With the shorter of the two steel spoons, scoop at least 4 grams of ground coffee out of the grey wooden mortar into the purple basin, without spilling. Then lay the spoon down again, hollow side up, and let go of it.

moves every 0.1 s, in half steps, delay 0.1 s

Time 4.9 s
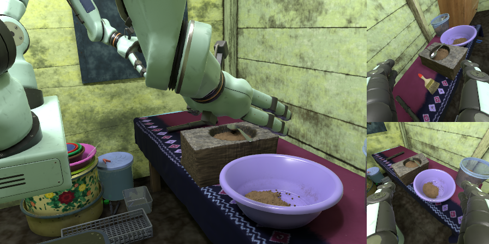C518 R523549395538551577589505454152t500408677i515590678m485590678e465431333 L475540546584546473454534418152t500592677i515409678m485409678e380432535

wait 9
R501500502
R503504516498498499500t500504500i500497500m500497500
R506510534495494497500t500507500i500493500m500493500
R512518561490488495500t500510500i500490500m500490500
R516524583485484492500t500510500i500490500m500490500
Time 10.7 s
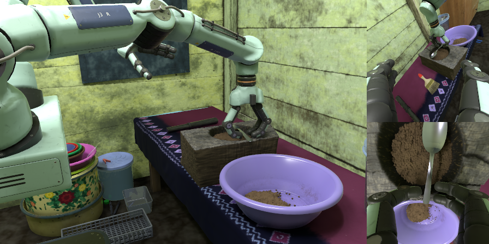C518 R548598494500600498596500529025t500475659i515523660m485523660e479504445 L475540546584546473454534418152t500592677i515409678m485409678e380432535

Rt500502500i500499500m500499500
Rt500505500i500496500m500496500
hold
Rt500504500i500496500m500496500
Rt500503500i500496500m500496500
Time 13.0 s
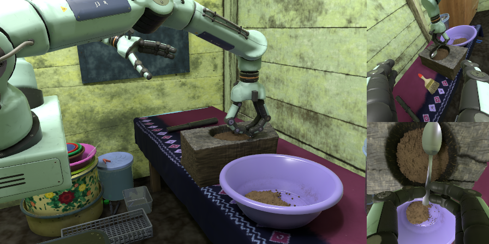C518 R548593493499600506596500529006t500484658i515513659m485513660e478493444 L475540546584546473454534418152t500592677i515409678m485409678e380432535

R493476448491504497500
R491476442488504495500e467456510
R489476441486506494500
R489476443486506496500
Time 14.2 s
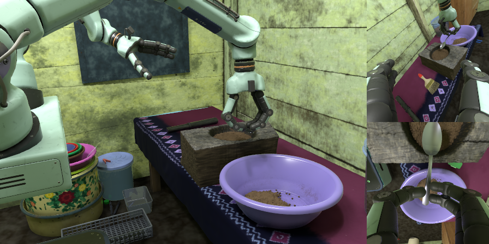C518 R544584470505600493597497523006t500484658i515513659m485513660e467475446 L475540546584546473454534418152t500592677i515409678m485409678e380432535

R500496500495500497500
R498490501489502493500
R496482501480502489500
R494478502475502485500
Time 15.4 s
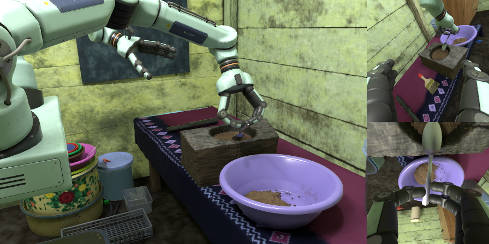C518 R543581471521588457597489523006t500484658i515513659m485513660e456492458 L475540546584546473454534418152t500592677i515409678m485409678e380432535

hold
hold
R499502504
R500506506498500501500t500502500i500497499m500499500
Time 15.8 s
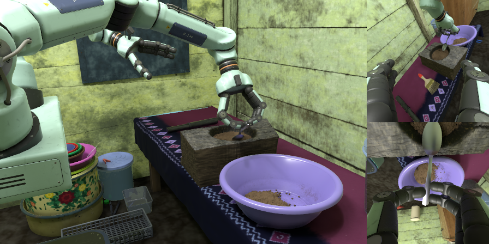C518 R543582471521588457596489524006t500484658i515513659m485513660e456493458 L475540546584546473454534418152t500592677i515409678m485409678e380432535

R500510513
R499512517
R497514520t500502499m500496499
R496516520t500503499i500499500m500495498
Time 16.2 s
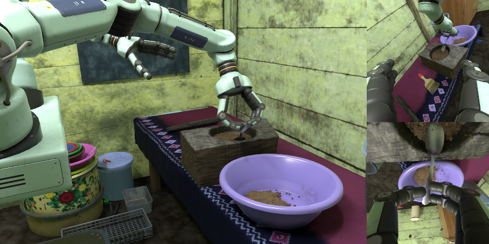C518 R543584474521587456597489524004t500485659i515510659m485513661e457496458 L475540546584546473454534418152t500592677i515409678m485409678e380432535

R496514520502500501500i500498500
R497512518504500501500t500504498m500495497
R499514517506500500500t500504498m500494497
R498514515506500500500i500499499
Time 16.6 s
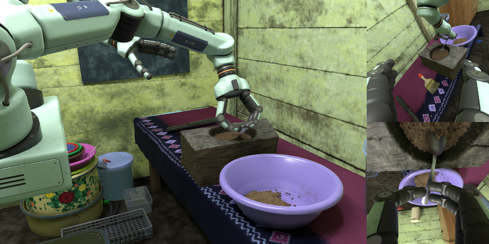C518 R542587478520588457597489523003t500486659i515508659m485513661e459500458 L475540546584546473454534418152t500592677i515409678m485409678e380432535

R498514515506500500500
R498512515509500502500i500499500
R500512513511500501500
R499510511513500502500
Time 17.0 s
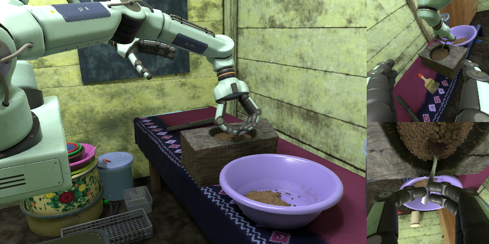C518 R542590482520590462597488523002t500486659i515508658m485513661e460501458 L475540546584546473454534418152t500592677i515409678m485409678e380432535

R497510509515500502500
R498510509517500501500
R500510506517500501500
R501510504520500503500e498474499
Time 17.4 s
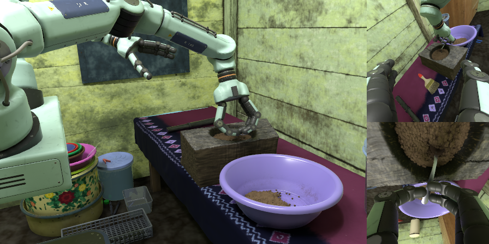C518 R541592484519594472597487521002t500486659i515507658m485513661e459496457 L475540546584546473454534418152t500592677i515409678m485409678e380432535

R501510502522500504500
R499510502522498504500
R499510502521500502500
R500508500521500502500
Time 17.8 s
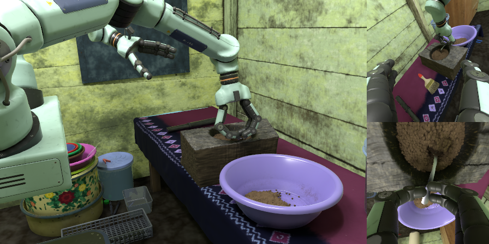C518 R541595485516598486597487520002t500486659i515507658m485513661e459490456 L475540546584546473454534418152t500592677i515409678m485409678e380432535

R501504498522500504500t500503499m500493496
R501500496522500504500
R501500496522500504500
R499498496521500502500
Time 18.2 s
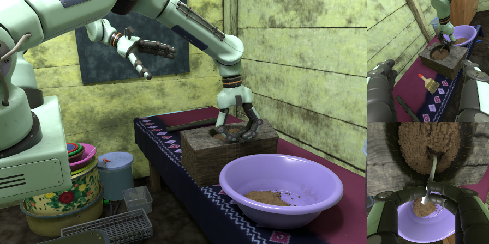C518 R541596485514599501597486517002t500486659i515507658m485513661e462482452 L475540546584546473454534418152t500592677i515409678m485409678e380432535

R500496494521500502500
R502492491521500502500
R503488489520500503500t500502499i500501500m500494496
R502486487516500504500
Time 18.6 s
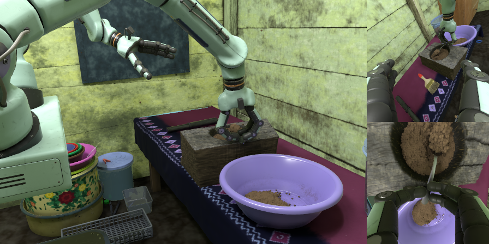C518 R541595484513598516598485515002t500486659i515507658m485513661e467474445 L475540546584546473454534418152t500592677i515409678m485409678e380432535

R502482487514500504500
R502482487511500503500
R500484487509500502500
R500490494
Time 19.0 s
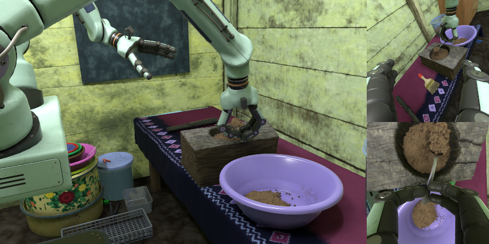C518 R542592481511596525598485514003t500486659i515508658m485513661e473467438 L475540546584546473454534418152t500592677i515409678m485409678e380432535

R501496496
hold
hold
R500498500
